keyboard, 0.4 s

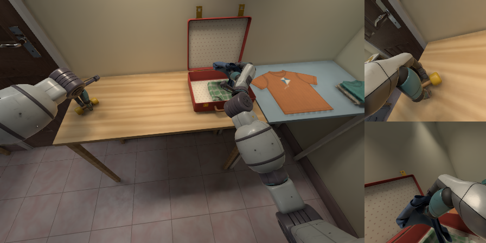R 251 438 643, -21 33 92, 79 -50 36, 1, tips 19 44 154, 29 64 155, 7 65 156. L -494 576 526, -2 100 1, 76 2 -65, 35, tips 22 -30 153, 29 -85 155, 6 -87 154. Base. Head -6 54. Camera 599, 0 81 59, 100 0 0

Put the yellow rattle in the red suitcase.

R> d16 f11 w3 x1 L> x14 thumb 0 -5 0 index 0 8 0 middle 0 6 0
